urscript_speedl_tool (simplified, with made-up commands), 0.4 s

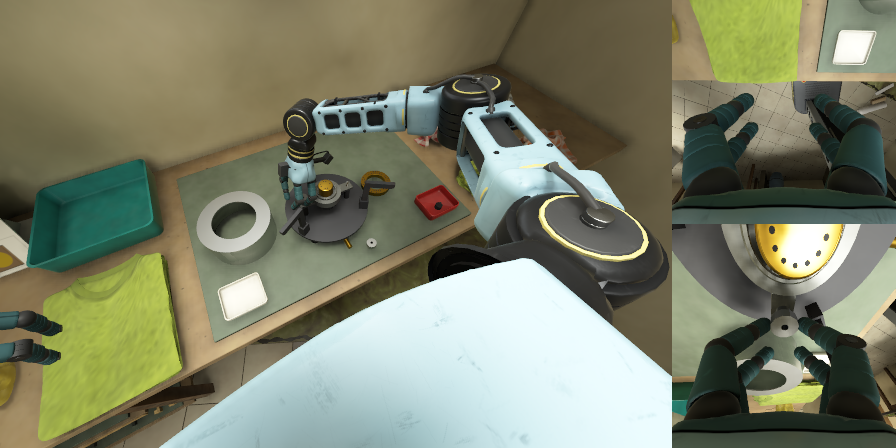R -106 534 399, -18 96 -19, 55 -7 -84, 25, tips 18 -20 131, 19 21 131, -19 20 131, -19 -20 131. L -407 350 12, 2 100 1, 89 -3 46, 62, tips 19 39 131, 19 -39 131, -19 -39 131, -19 39 131. Base. Head -34 59. Camera 664, 0 86 51, 100 0 0

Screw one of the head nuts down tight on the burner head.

right: speedl(in_tool([0.001, -0.004, 0.000, 0.07, 0.01, 0.29]), a=5)
right: rq_move(241)
right: set_thumb([0.000, 0.051, -0.022])
right: set_index([0.000, -0.075, -0.039])
right: set_middle([0.000, -0.073, -0.035])
right: set_ring([0.000, 0.073, -0.035])
left: speedl(in_tool([0.000, 0.000, 0.000, 0.00, 0.00, 0.00]), a=5)
left: rq_move(113)
left: set_thumb([0.000, 0.000, 0.000])
left: set_index([0.000, 0.000, 0.000])
left: set_middle([0.000, 0.000, 0.000])
left: set_ring([0.000, 0.000, 0.000])
set_base([0.000, 0.000, 0.000])
set_head([0.00, 0.00])
